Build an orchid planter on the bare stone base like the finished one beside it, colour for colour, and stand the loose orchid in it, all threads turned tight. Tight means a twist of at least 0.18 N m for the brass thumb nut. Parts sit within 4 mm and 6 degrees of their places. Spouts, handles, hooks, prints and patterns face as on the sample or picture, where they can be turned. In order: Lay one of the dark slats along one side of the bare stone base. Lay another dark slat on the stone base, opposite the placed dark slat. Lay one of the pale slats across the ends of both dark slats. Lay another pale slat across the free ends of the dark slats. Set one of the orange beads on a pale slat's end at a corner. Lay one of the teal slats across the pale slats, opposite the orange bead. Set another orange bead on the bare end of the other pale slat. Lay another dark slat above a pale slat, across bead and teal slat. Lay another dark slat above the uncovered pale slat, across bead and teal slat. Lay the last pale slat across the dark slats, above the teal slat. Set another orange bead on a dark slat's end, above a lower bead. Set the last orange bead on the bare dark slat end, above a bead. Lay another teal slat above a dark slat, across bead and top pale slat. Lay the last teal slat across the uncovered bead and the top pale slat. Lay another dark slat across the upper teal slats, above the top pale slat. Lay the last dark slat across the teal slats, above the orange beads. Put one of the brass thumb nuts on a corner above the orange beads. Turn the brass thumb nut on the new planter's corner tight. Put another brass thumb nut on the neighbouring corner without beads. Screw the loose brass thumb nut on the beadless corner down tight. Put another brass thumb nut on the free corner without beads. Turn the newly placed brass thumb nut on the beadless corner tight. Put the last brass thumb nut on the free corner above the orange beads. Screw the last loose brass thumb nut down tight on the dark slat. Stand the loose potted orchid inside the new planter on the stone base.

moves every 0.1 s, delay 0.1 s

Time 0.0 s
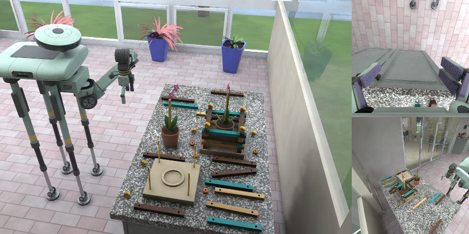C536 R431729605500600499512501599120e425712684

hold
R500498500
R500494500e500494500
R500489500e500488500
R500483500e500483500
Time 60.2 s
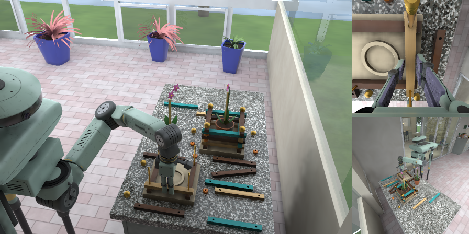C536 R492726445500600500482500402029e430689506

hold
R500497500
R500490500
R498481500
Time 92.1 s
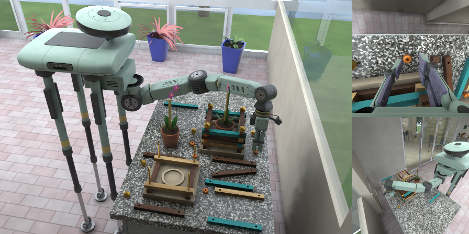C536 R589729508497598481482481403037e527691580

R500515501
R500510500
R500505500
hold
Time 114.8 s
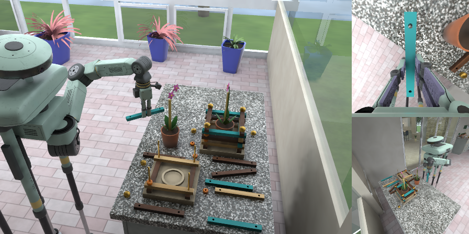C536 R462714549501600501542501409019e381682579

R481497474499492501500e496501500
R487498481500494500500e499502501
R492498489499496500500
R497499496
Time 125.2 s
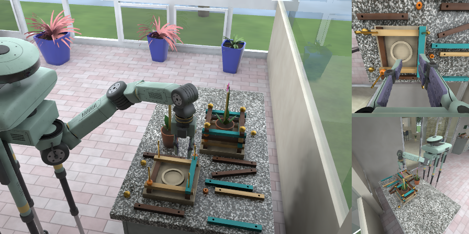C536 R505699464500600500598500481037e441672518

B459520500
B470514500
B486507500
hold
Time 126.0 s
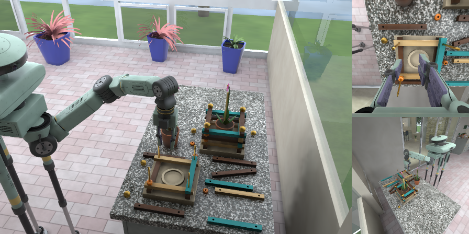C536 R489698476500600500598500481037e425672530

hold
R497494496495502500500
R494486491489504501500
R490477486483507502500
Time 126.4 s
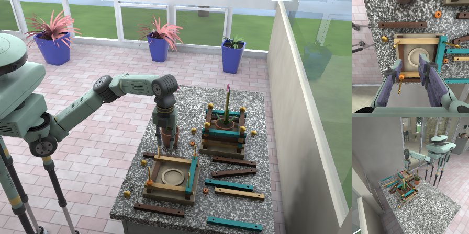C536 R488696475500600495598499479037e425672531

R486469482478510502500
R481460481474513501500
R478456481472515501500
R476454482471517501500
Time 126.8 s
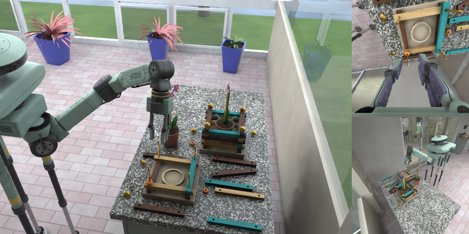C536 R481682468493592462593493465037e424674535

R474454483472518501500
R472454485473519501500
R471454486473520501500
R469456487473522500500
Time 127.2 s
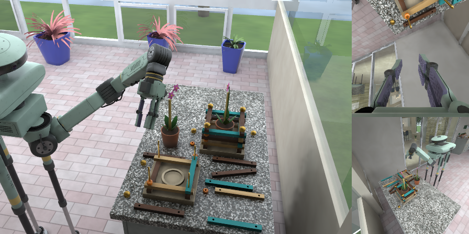C536 R469662461477570433581476447037e426678538

R467456488472523501500
R466458489473524501500
R466461491473526502500
R467465491474527502500
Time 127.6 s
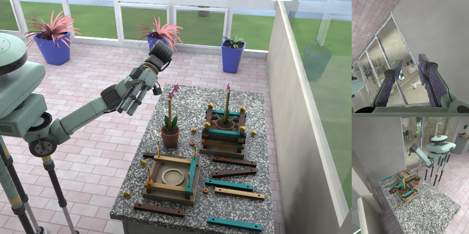C536 R457645458454544423564456437037e431684534

R468468491475528503500
R469471492476528504500
R471473493476529505500
R474477494477529507500
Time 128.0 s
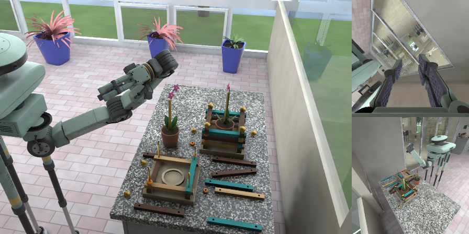C536 R441629455421511440538433437037e437691521

R475478495478530508500
R479480499480529508500
R482481503480530509500
R487483509480530510500
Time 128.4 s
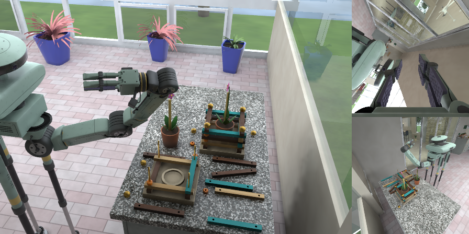C536 R431620454403487480522417448037e441696501

R492485512481530510500
R495487517481531510500
R498490518481531510500
R501495520481530509500
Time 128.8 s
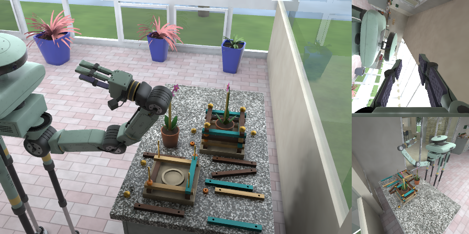C536 R428614459406474523516409462037e440699480

R502499520481530508500
R501503520479530507500
R499508518479530507500
R498515517478530507500
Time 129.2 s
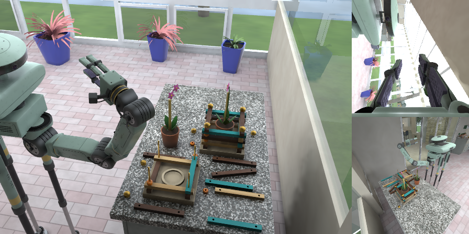C536 R429614469434478572517402486037e434701463

R496521515478528506500
R494526513477527507500
R492531512477527507500e468511455
R491535513477526508500e461510452
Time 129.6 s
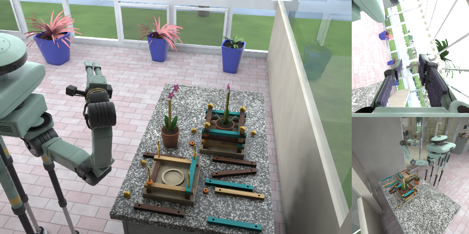C536 R428623476471501596528404509037e424705447

R491539515476526510500e454506452
R493540517476525512500e455502461
R495544520475525513500e450496464
R497546521476524515500e451489470
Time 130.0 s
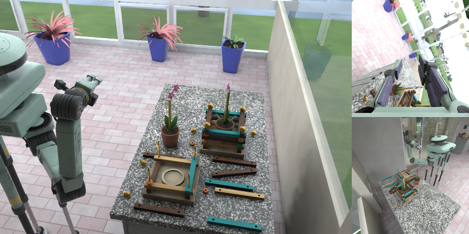C536 R425641482506533594551418526037e406709428

R499546521477523516500e451482476
R501549520477523517500e455479482
R502550518478523517500
R504552515478523518500
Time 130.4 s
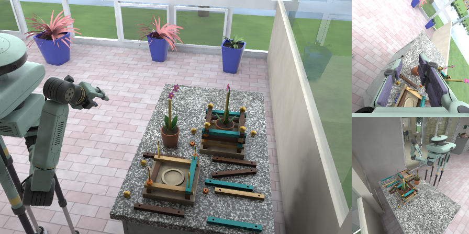C536 R426661491523565572578443526037e385703418

R505553512479523518500
R505554507479524518500
R504555502480525518500
R502553496481525517500
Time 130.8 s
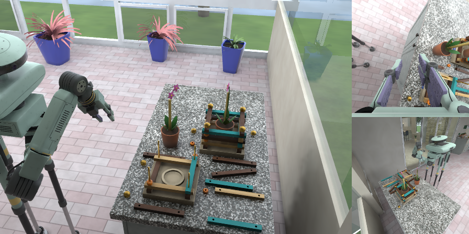C536 R428682495522587544595470511037e376693418

R501552491481525516500e485470508
R499545487483523514500e488473509
R497539486485521512500e498484507
R497528488489516509500e503492505
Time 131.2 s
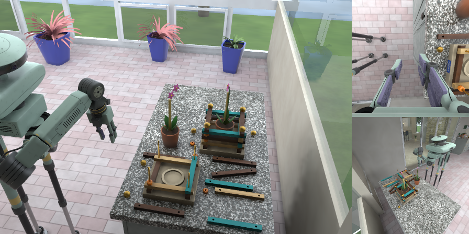C536 R428706491507599510597496475037e370681421

R498519491492511506500
R498509495496506503500
R499503498
hold
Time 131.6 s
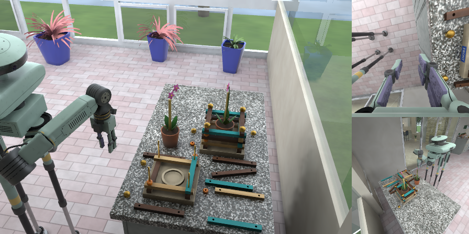C536 R427713488499600500592500462037e371678422

hold
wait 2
R506497499
R514494498
R522491497
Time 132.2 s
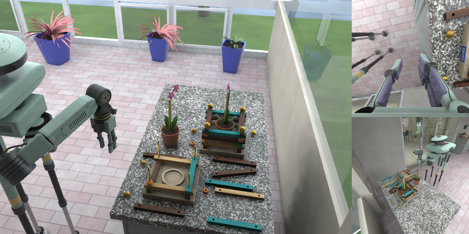C536 R428713487500600500593500462037e371678423

R529489496
R536486495
R542484494
R543483494499500499500
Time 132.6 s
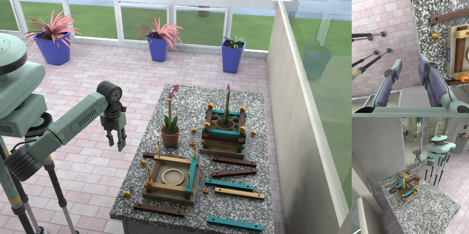C536 R440708485499600500593501462037e379676426

R542484494
R536486495
R530488495
R522491496
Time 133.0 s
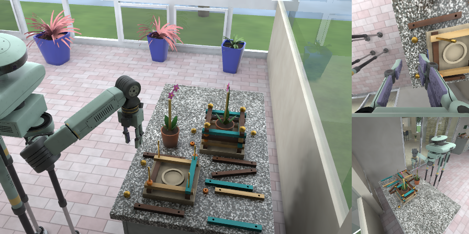C536 R458701482499600500593501462037e390673432

R514495498
R507498500
hold
hold
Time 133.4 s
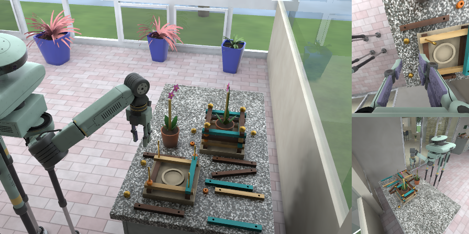C536 R464698481500600500593500462037e395672436

hold
B504502500
B515507500
R501500500 B530513500
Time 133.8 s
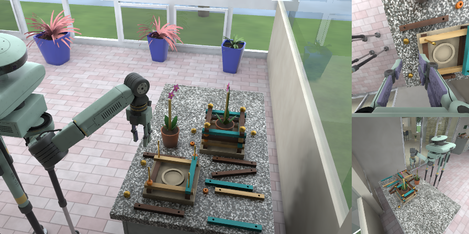C536 R465698481500600500593500462037e395672436

B542519500
B548521499
B545520499
B535516500
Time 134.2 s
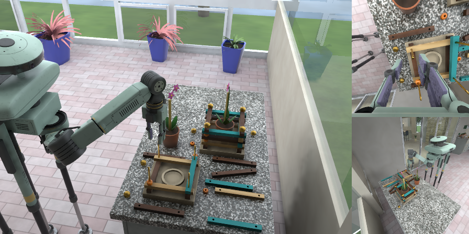C536 R482698485500600500593500462037e412672440

B521510500
hold
hold
hold
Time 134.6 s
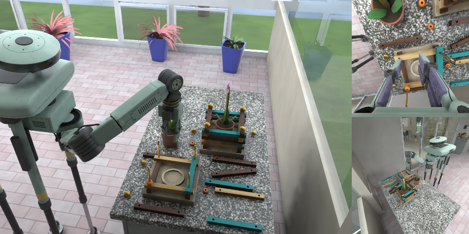C536 R493698488500600499593500462037e423672443

hold
hold
hold
hold
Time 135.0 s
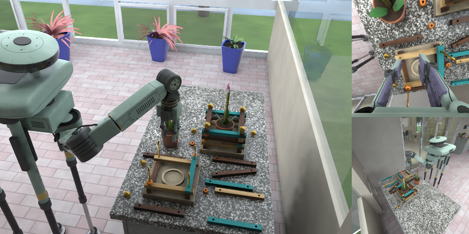C536 R492698488500600499593500462037e422672443

R505501505
R511503511500499500500
R518505519
R524506524500498500500
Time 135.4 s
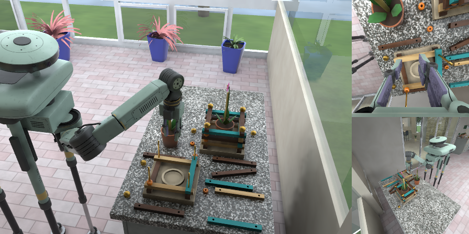C536 R495699491500600500593500463037e425672444

R530507531
R532508535500498500500
R530508538500497499500
R528508540500497499500
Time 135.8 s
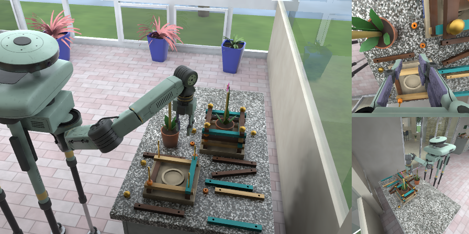C536 R509702504499600500594501466037e438673455

R520507537500498499500
R513507533
R507505523500499499500
R503503516
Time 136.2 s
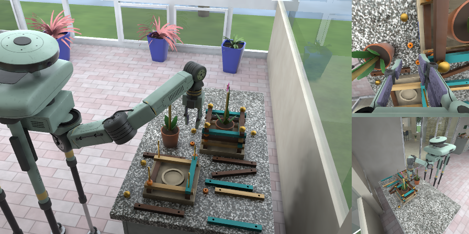C536 R517705519500600499595500468037e448674467

R501501508
hold
R500500500
hold
R500502500
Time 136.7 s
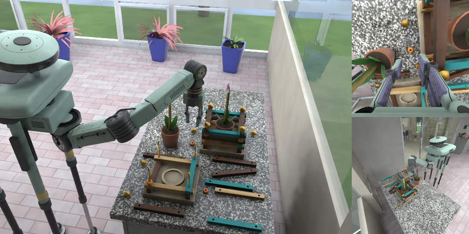C536 R517706522500600499595500469037e450674470

R500507500
R500515500
R500525500
R500534500
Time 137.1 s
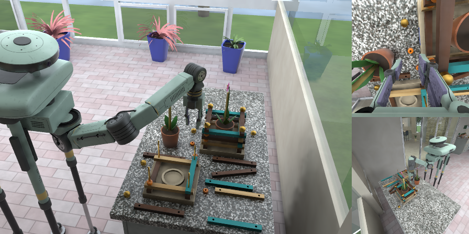C536 R517710522500600499595500469037e450676469

R500540500
R500545500
R500541500
R500534500
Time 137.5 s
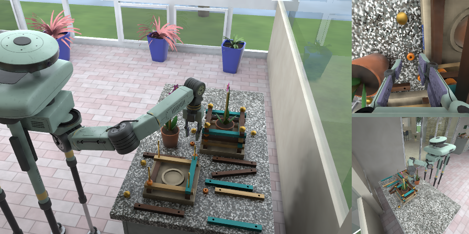C536 R517728522500600499595500469037e451683464

R500523499
R499515500
R499508500
hold
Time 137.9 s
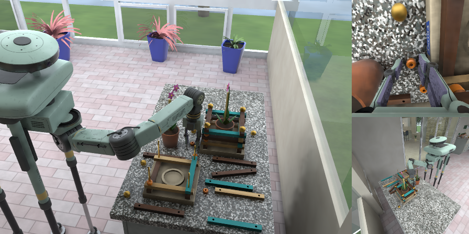C536 R517737522500600499595500469037e452688461

hold
hold
R500500500500500500463
hold
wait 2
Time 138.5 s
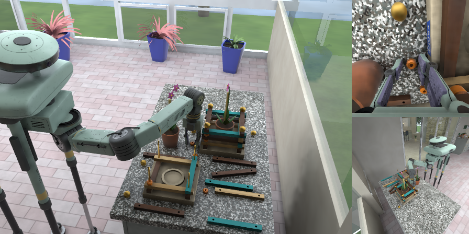C536 R517738522500600499595500469033e452688461

hold
hold
hold
hold
